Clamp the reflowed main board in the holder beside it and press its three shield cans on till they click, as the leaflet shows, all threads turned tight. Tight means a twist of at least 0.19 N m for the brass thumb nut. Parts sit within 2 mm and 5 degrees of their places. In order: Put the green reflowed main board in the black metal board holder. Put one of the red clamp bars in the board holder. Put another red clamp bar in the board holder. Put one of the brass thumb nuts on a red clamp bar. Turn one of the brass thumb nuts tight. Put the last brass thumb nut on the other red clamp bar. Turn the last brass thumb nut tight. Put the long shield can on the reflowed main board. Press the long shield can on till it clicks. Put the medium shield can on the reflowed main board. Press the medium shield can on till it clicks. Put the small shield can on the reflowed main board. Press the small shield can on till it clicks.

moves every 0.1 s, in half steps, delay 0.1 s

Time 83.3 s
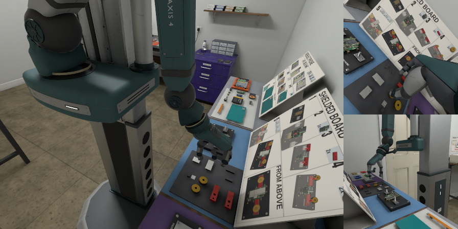C535 R535595331500600500594500465034t515513624i515580626m506544574e489456344

R500500500 B497500485
R501500502
hold
hold
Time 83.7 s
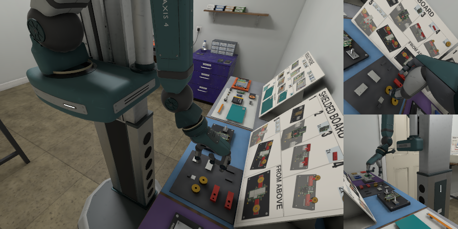C535 R534595329500600500592500461034t515513624i515580626m506544574e489456344

hold
hold
Rt500498501i501504501m500500505
Rt500490501i502512501m499501521
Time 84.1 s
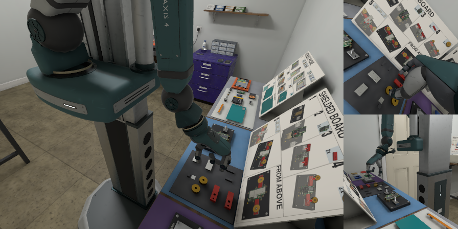C535 R534595329500600500592500461035t515513625i515581626m506543575e489456344

Rt500481500i504520500m498522542
Rt500479498i505519498m498555544
Rt500484498i504513498m499554529
Rm500540509
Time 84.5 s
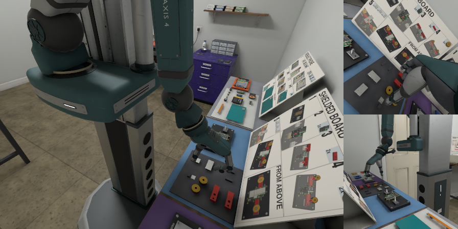C535 R534595329500600500592500461081t515493624i520601626m504577623e489456344

Ri501504499m500519500
hold
hold
hold
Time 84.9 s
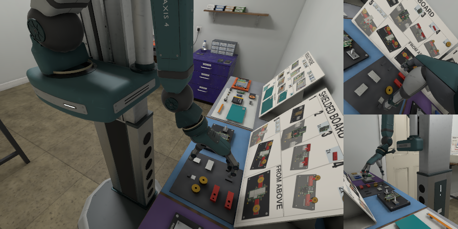C535 R534595329500600500592500461096t515488623i521605625m504606625e489456344

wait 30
R500502497t500508501i500496501m500495500
R501504494500502500500t500517501i500488501m500488500
R501506492m500488500
R501508489500502500500t500513500i500492499m500488500
R500510487500504500500t500514500i500493499m500488500
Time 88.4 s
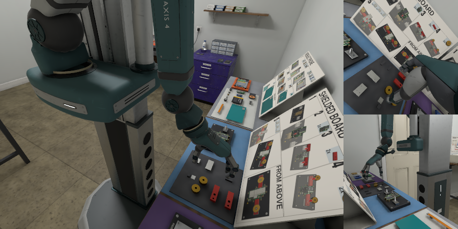C535 R534596327500600500592500460075t515504624i521593626m504595625e489458342

R500510487t500515500i500490499m500488500
R502510486500502500500t500514500i500489500m500488500
R502508486500502500500t500511500i500488500m500488500
R502508486500502500500t500507500i500488500m500488500
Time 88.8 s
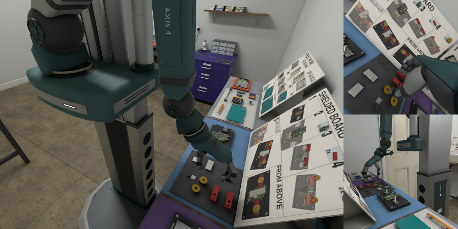C535 R535598325500600500591500458046t515520624i521581625m504580625e490460340

R502510486500502500500t500501500i500489500m500493500
R502510486500504500500t500502500i500495500m500495500
R502508486t500498500i501500500m500499500
R502508486t500504499i500499499m500498499
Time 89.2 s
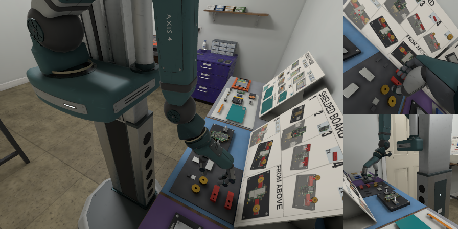C535 R535600322500600501590500456032t515524624i521570625m504570625e491462338

R503508488500502500500t500502500i500498500m500498500
R503510488500504500500t500503500m500499500
R502508486t501505499i500496500m500498500
R502508486499502498500t500499500i500501500m500501500
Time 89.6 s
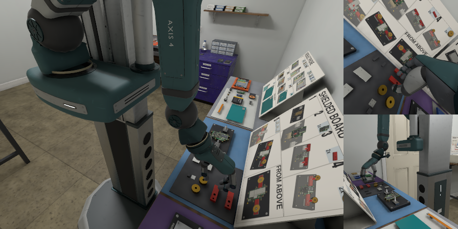C535 R536602320500600501589501455028t515526624i521569625m504569625e492463337

R500508487500502500500i500500501m500499500
R500508490500502500500i500501500
R501506492500502500500
R502504493
